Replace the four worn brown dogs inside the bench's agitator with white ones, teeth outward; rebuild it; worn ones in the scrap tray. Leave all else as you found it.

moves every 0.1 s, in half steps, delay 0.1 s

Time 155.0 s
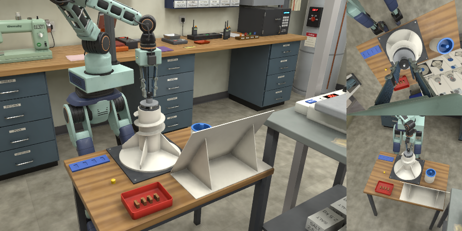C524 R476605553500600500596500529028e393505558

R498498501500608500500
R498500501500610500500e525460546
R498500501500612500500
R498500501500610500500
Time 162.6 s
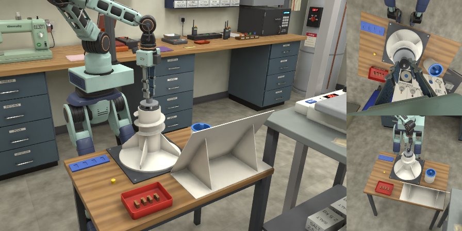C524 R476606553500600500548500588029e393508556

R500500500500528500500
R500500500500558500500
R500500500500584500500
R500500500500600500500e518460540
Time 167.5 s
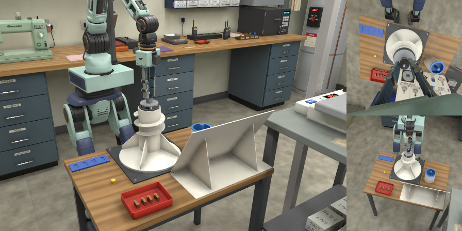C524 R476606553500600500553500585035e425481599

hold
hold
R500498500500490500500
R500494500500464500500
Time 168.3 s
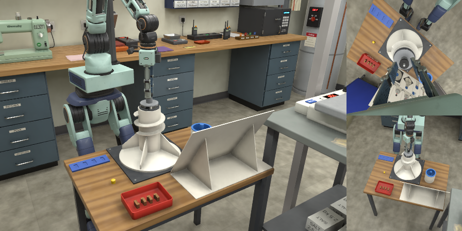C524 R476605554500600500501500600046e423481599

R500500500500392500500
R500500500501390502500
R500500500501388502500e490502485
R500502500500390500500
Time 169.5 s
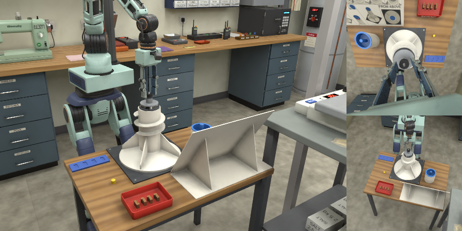C524 R476605553500600500439500420046e417482591

R500502500501390502500
R500500500501390502500e479510474
R500500500500392500500
R500500500500392500500
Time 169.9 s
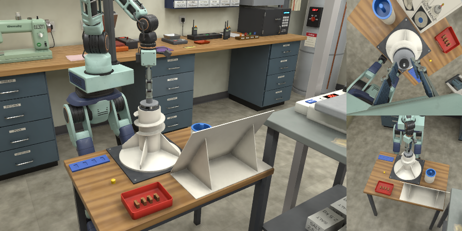C524 R476605553500600500518500402046e413484587

R501502502500388500500
R500502500500390500500e472518462
R498500501500390500500
R500500500500390500500
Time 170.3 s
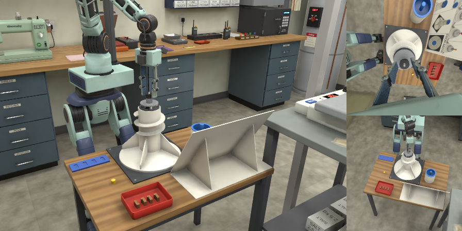C524 R476605553500600500585500447046e408487580

R500502500500390500500
R500502500500390500500e467536451
R500500500500390500500
R500500500500390500500
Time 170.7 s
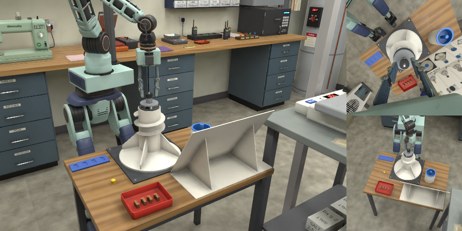C524 R476605553500600500596500528046e400493571

R500500500498396501500
R500500500498412501500
R501500502500438500500
R500502500501470502500
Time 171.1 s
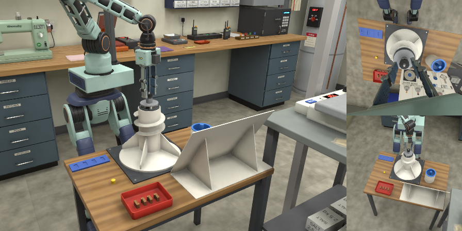C524 R476605553500600500554500584046e395501562

hold
R500500500500500500500
hold
hold
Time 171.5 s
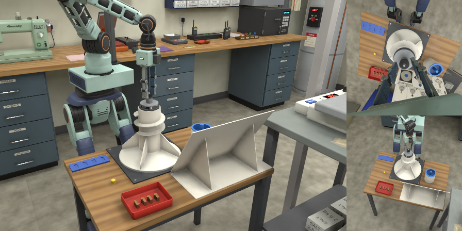C524 R476605553500600500547500588046e394503560

hold
hold
R500504500
hold
hold
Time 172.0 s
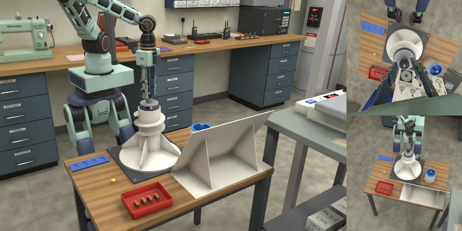C524 R476606553500600500548500588046e394503560

R501500502
hold
R500500500500500500460
R500500500500500500460
R500500500500500500460
R500500500500500500463
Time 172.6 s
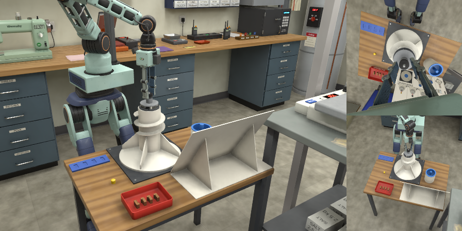C524 R476606553500600500548500588037e394503560

hold
hold
hold
R500500500500520500500
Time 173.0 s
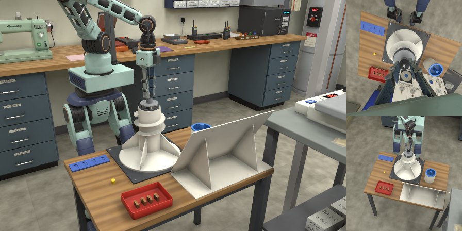C524 R476606553500600500548500588029e394503560

R500500500500548500500
R500500500500576500500
R500500500500598500500e521466537
R500500500500610500500
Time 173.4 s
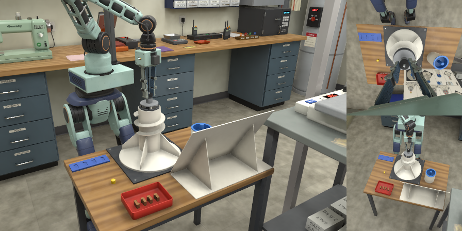C524 R476606553500600500574500568029e397499564

R500500500500610500500
R499500498500612500500
R499500498500610500500
R499500498498608501500
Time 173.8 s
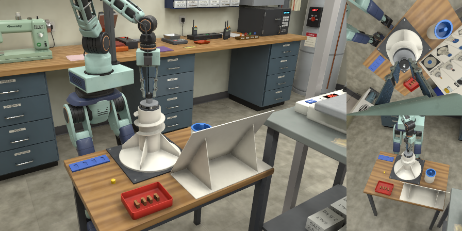C524 R476606553500600501600500491029e403491574

R499498498498608501500
R497498499500612500500
R497498499498612501500e524484531
R497498499498610501500
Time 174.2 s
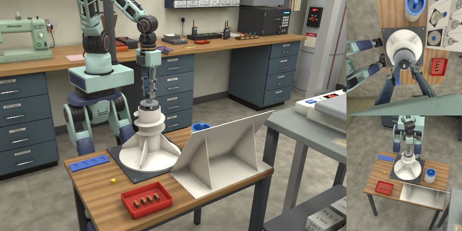C524 R476606553500600501561500421028e410486582

R497498499500610500500
R498498501500610500500
R498498501500610500500
R498498501500610500500
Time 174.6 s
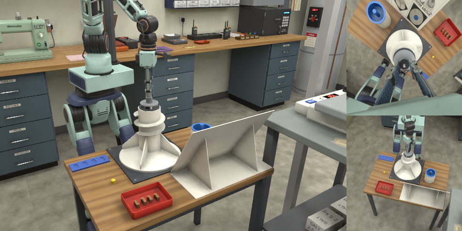C524 R476606553500600500482500402028e415484588

R498498501500608500500
R498498501500610500500
R498498501500610500500
R498498501500610500500e507496512
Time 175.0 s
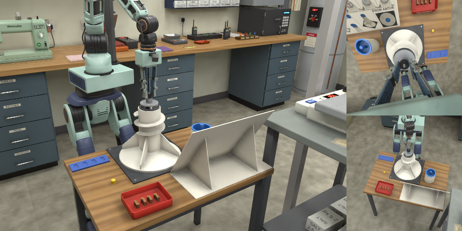C524 R476606553500600500415500447028e419482592

R499498503500612500500
R499498503500612500500
R501498502500612500500
R501498502499610498500
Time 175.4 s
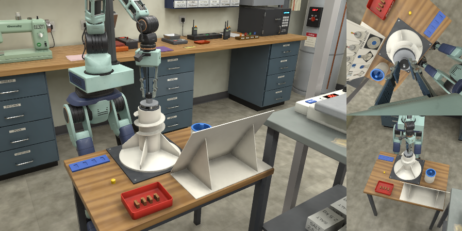C524 R476607553500600500404500528028e421482595

R501496502499608498500
R501496502499610498500
R501496502499610498500
R501496502499612498500
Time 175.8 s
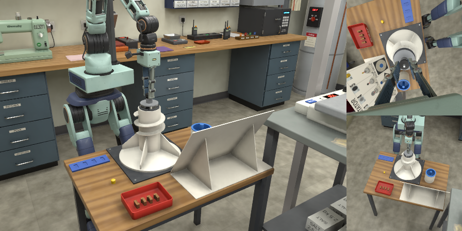C524 R476607553500600500456500590028e423481597

R503496501499608498500
R503496501499596498500e500498504
R503496501499578498500
R502496499499550498500
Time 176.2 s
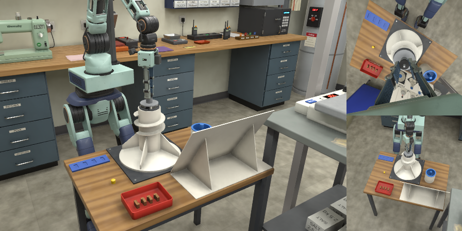C524 R476607554499600500533500594028e425481599

R502496499499522498500
hold
hold
R502496499497498499517
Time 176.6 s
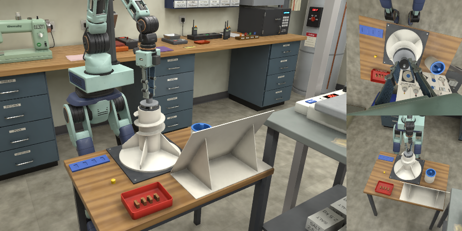C524 R476607554500600501554500584028e425481599

hold
hold
hold
hold
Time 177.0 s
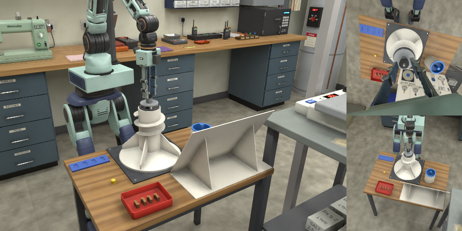C524 R476606553500600500554500584046e425481599

hold
R499500503500492500500
R498500501500466500500
R500500500501438502500
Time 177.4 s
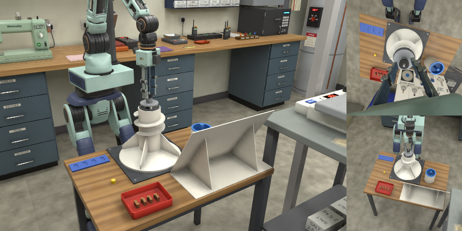C524 R476606554500600500549500587046e425481599

R500502500501412502500
R500502500500398500500
R499500498500390500500
R500498500500390500500
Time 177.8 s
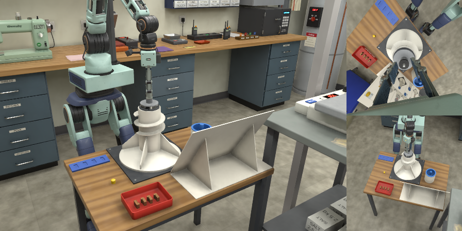C524 R476606554500600500483500599046e424481598

R500500500501388502500
R500500500501388502500e488502486
R500500500500390500500
R499500498500390500500
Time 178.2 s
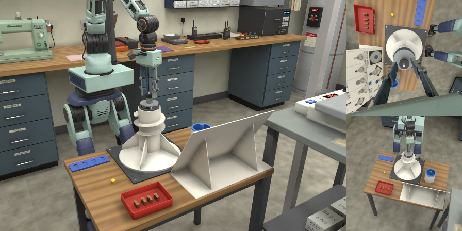C524 R476606553500600500415500553046e422482596

R500500500500388500500
R500500500500390500500
R498502501500390500500
R500502500498390501500e484504483
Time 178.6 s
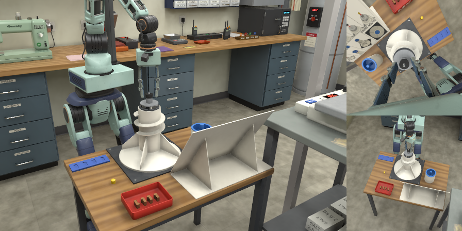C524 R476606553500600500404500472046e420482594

R500500500498390501500
R500500500501390502500
R500500500501392502500
R500500500500390500500
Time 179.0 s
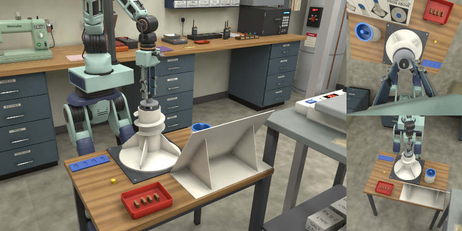C524 R476606554500600500456500410046e416483590

R500500500500390500500e479508476
R500500500501392502500
R500500500500390500500
R500502500500390500500e473514470
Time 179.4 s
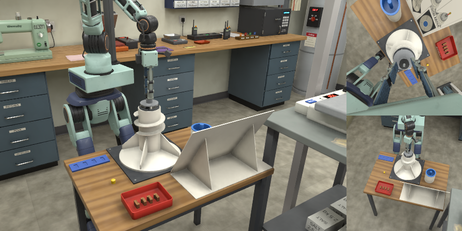C524 R476606553500600500536500407046e412484585

R500500500500390500500
R502500499500390500500
R500502500500390500500e470524458
R498502501500390500500
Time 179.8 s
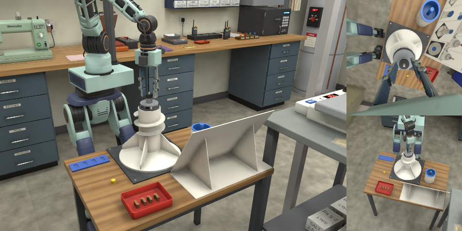C524 R476606553500600500594500465046e407488578

R500500500500392500500
R501500502498392501500e470536452
R500502500498390501500
R499502498500394500500
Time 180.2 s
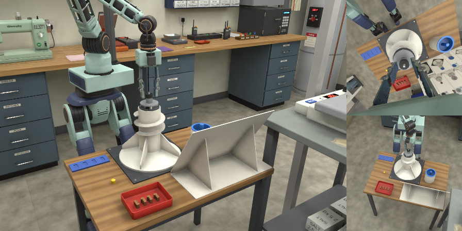C524 R476606553500600500589500546046e400495568

R500500500501412502500
R501500502501436502500
R501500502500466500500
hold
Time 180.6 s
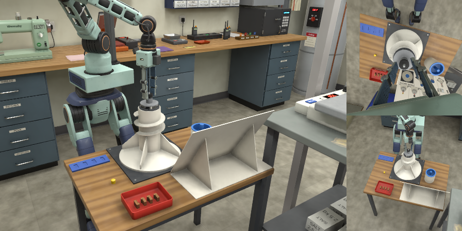C524 R476606553500600500549500587046e395502560

hold
hold
R500500500500500500460
R500500500500500500460
R500500500500500500460
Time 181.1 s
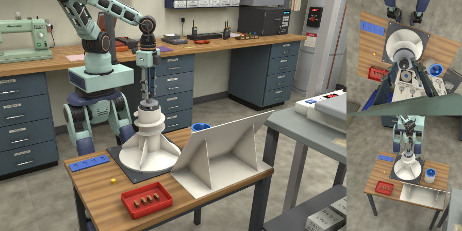C524 R476606553500600500547500588044e394503560

R500500500500502500464
hold
hold
R500500500500508500500
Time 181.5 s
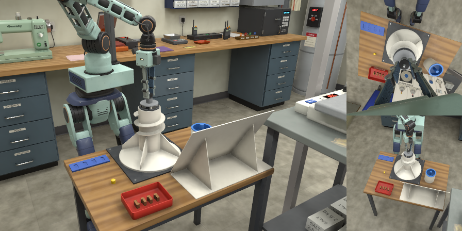C524 R476606553500600500548500588029e394503560

R500500500500536500500
R500500500500566500500
R500500500500590500500
R500500500500606500500
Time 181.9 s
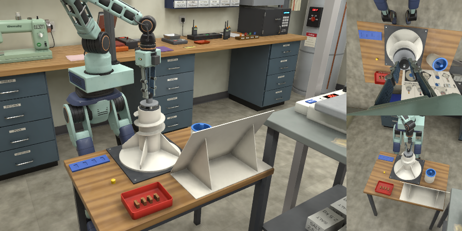C524 R476606553500600500569500573029e396500563

R500500500500612500500
R499500498500610500500
R499500498500608500500
R499500498500612500500e528474543
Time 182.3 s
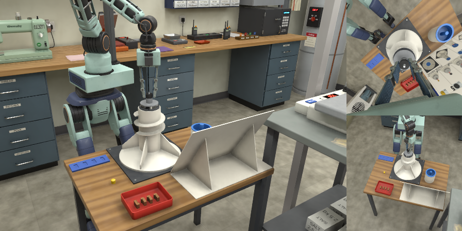C524 R476606553500600500600500500029e403491573

R499500498498610501500
R499500498498608501500
R498498501500608500500
R498498501500610500500
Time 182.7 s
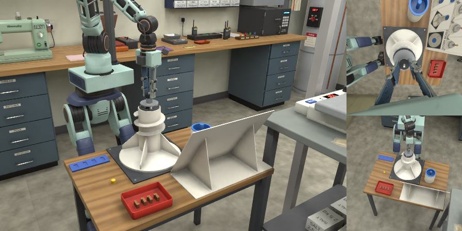C524 R476607553500600500567500425028e410486582

R498498501500610500500e519488527
R498498501500610500500
R498498501500610500500
R498498501500610500500
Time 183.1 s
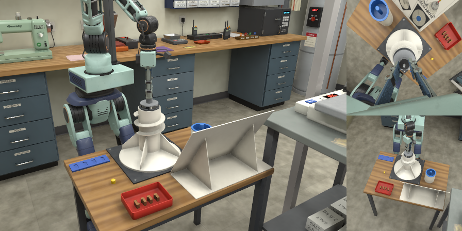C524 R476607553500600501490501401028e415484588

R498498501500608500500
R498498501500610500500
R498498501500610500500
R498498501500608500500e507496512
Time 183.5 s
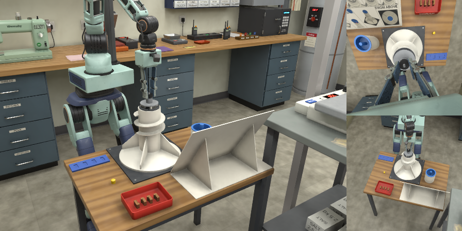C524 R476607553500600501419500441028e419482592

R500498500500610500500
R500498500500612500500
R500498500500610500500
R501498502499604498500
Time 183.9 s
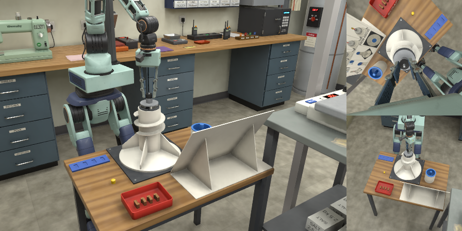C524 R476607553500600500402500520028e421482594

R501498502499590498500
R501498502500576500500
R500496500499556498500
R500496500499540498500
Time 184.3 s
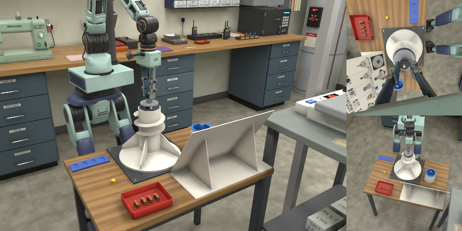C524 R476607553500600500437500578028e423482597

R500496500499534498500
R501496502499532498500
R501496502499532498500
R501496502499534498500
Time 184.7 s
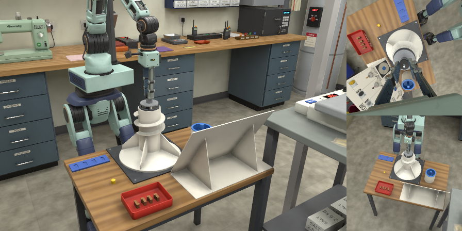C524 R476607553500600500462500592028e424481597

R501496502499534498500
R500496500499534498500
R500496500499534498500
R500496500499534498500
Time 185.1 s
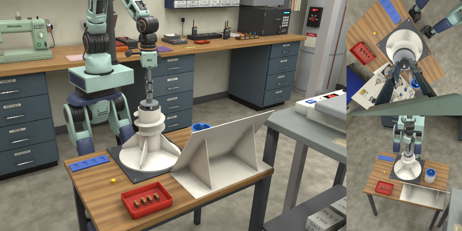C524 R476607553500600500486499599028e424481598

R501496502499534498500
R501496502499534498500e496500500
R501496502500534500500
R500496500500534500500
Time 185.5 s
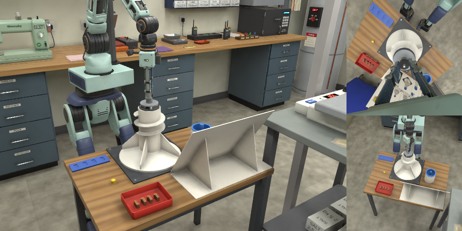C524 R476607553500600501512500599028e424481598

R500496500499532498500
R500496500499532498500
R501496502498534501500
R501496502498534501500
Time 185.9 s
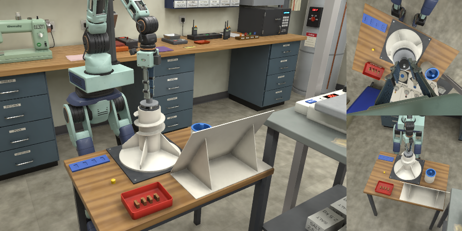C524 R476607553500600500537499593028e425481598

R500496500500530500500
R500498500500528500500e516500517
R500498500500526500500e531498533
R501498502500526500500e535500538
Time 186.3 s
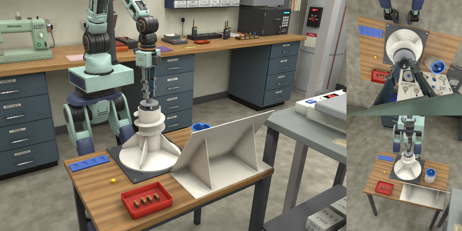C524 R476607554500600500558500581028e427481600

R500496500500522500500e531502535
R500496500500512500500
hold
hold
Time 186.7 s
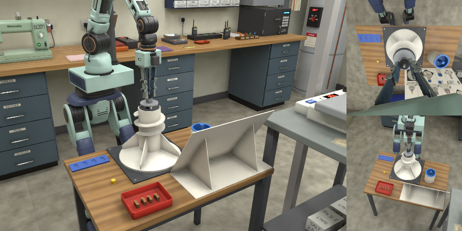C524 R476607554500600500570500572028e433482606

hold
hold
R500494500
R500492500
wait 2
R498500501
hold
